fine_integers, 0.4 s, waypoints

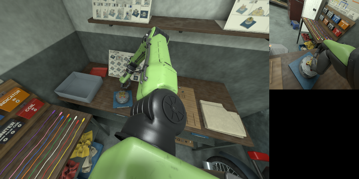R 343 -482 192, -11 9 -99, 56 83 1, 2, tips 18 34 107, 19 56 109, 7 45 63, -10 43 55. Base. Head -66 52. Camera 81 -69 789, 25 -56 -79, -91 -41 0
34345,-48229,19205,-8854,-28807,-809,163,1792,3358,10656,1885,5581,10894,654,4460,6309,-1004,4304,5547,0,0,0,-11527,9087

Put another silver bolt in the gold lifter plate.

36374,-45766,20999,-6897,-29301,-671,52,1784,3652,10436,1992,4945,10534,653,4442,6379,-999,4223,5597,7,1,1,-11523,9089
